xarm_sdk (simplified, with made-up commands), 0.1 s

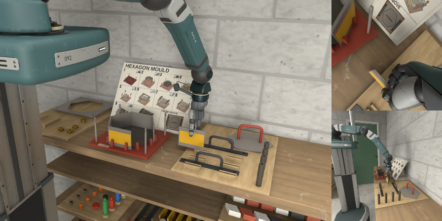R 312 486 87, -3 -60 -80, 4 80 -60, 0, tips 19 59 115, 23 71 98, 5 74 104. Base. Camera 476 -495 553, -25 90 -35, 96 27 3
arm.set_servo_cartesian([311.7, 486.2, 87.5, -142.9, -0.1, 176.8])
arm.set_gripper_position(0)
arm.move_thumb(19.5, 58.6, 115.4)
arm.move_index(23.1, 71.1, 98.5)
arm.move_middle(5.0, 73.5, 104.4)
base.move(0.0, 0.0, 0.0)

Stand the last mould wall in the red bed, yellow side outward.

arm.set_servo_cartesian([311.8, 486.5, 122.2, -142.8, 0.1, 176.7])
arm.move_thumb(22.1, 72.1, 105.3)
arm.move_index(23.0, 68.9, 98.7)
arm.move_middle(4.9, 71.4, 104.5)
